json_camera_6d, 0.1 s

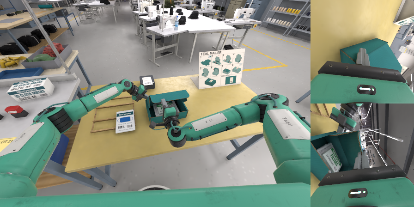R 43 -9 603, -22 -70 68, 0 -69 -72, 2. L -38 -34 813, 74 37 57, 65 -60 -46, 0. Base. Camera 635, 0 -69 -73
{"right": {"position": [0.043, -0.009, 0.603], "rotation": [-0.975, 0.161, -0.155, 0.000, -0.694, -0.720], "gripper": 0.002}, "left": {"position": [-0.038, -0.034, 0.813], "rotation": [-0.170, -0.710, 0.683, 0.654, -0.600, -0.461], "gripper": 0.000}, "base": [0.000, 0.000, 0.000]}

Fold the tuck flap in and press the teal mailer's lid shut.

{"right": {"position": [0.043, -0.007, 0.607], "rotation": [-0.975, 0.163, -0.152, 0.000, -0.682, -0.731], "gripper": 0.005}, "left": {"position": [-0.038, -0.033, 0.813], "rotation": [-0.168, -0.710, 0.684, 0.654, -0.600, -0.461], "gripper": 0.000}, "base": [0.000, 0.000, 0.000]}
